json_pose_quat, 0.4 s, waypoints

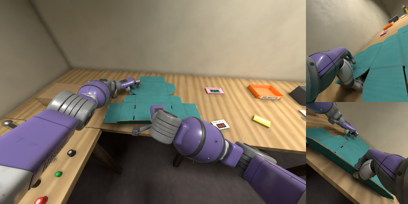R 436 -9 59, 15 1 -99, 99 6 15, 0, tips 14 40 124, 23 54 125, 5 53 125, -10 43 55. L 719 109 21, 32 -42 -85, -51 68 -53, 26, tips 17 -18 106, 16 -75 108, 6 -44 74, -10 -40 66. Base. Head 0 46. Camera 163 0 475, 69 0 -72, 0 -100 0
{"right": {"position": [0.436, -0.009, 0.059], "rotation": [0.052, 0.684, 0.725, 0.055], "gripper": 0.000, "thumb": [0.014, 0.040, 0.124], "index": [0.023, 0.054, 0.125], "middle": [0.005, 0.053, 0.125], "ring": [-0.010, 0.043, 0.055]}, "left": {"position": [0.719, 0.109, 0.021], "rotation": [0.088, -0.305, 0.911, -0.263], "gripper": 0.026, "thumb": [0.017, -0.018, 0.106], "index": [0.016, -0.075, 0.108], "middle": [0.006, -0.044, 0.074], "ring": [-0.010, -0.040, 0.066]}, "base": [0.000, 0.000, 0.000], "head": [-0.001, 0.804]}

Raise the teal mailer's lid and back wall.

{"right": {"position": [0.434, -0.009, 0.046], "rotation": [0.054, 0.684, 0.725, 0.057], "thumb": [0.017, 0.061, 0.115], "index": [0.022, 0.046, 0.122], "middle": [0.005, 0.041, 0.119], "ring": [-0.010, 0.042, 0.056]}, "left": {"position": [0.720, 0.110, 0.020], "rotation": [0.088, -0.306, 0.911, -0.263], "thumb": [0.016, -0.018, 0.106], "index": [0.016, -0.075, 0.107], "middle": [0.006, -0.044, 0.075]}, "head": [0.000, 0.804]}
